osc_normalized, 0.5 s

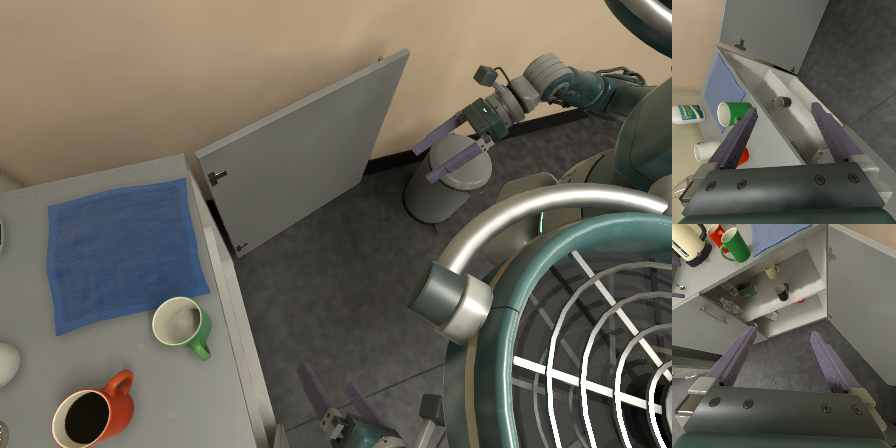R 295 -101 927, 43 62 -65, 49 -77 -41, 80. L 269 314 929, 55 -33 -77, -83 -13 -54, 80. Camera 329 334 1475, 8 -39 -92, -87 -48 13

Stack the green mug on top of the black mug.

[0.000, 0.000, 0.000, 0.000, 0.000, 0.000, -1.00, 0.194, 0.079, -0.096, 0.410, -0.183, -0.338, -1.00]
